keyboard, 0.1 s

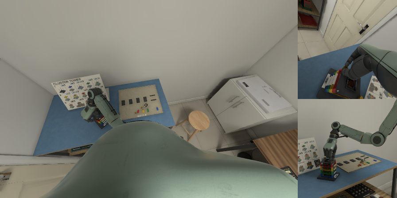R -440 775 293, -1 100 3, -75 1 -67, 3, tips 20 42 149, 22 73 150, 8 54 75, -14 51 67. Base. Camera 941, 0 85 53, 100 0 0

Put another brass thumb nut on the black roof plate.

> f1 x3
